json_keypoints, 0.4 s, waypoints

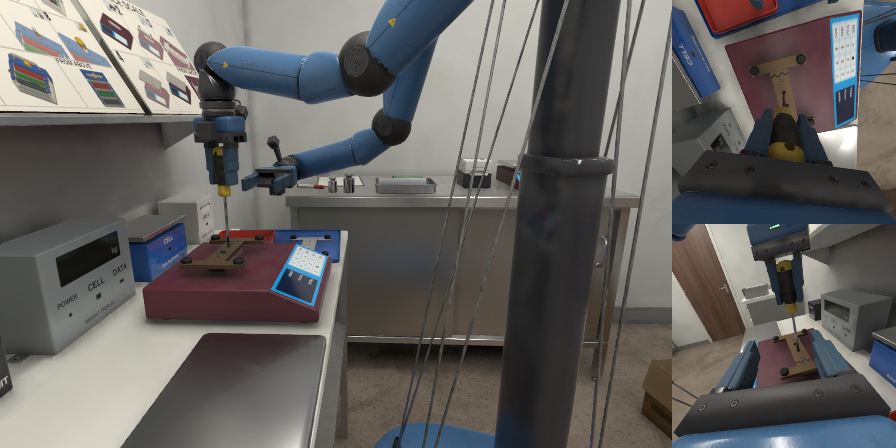R 473 -252 210, 40 91 -6, 91 -40 0, 70. L 547 -135 244, 0 0 -100, -79 61 0, 32. Base. Camera 463 740 363, -16 -96 -25, -99 17 -1
{"right": {"points": [424.8, -361.7, 217.7, 431.9, -234.0, 210.4, 514.3, -270.4, 210.4]}, "left": {"points": [546.8, -134.6, 364.3, 526.4, -118.8, 244.2, 567.8, -151.1, 244.4]}, "base": [0.0, 0.0, 0.000]}

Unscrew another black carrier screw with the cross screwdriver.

{"right": {"points": [424.3, -361.4, 218.0, 431.5, -233.6, 210.6, 513.9, -270.0, 210.7]}, "left": {"points": [548.6, -122.5, 368.2, 546.9, -112.5, 248.2, 551.5, -131.9, 248.2]}}
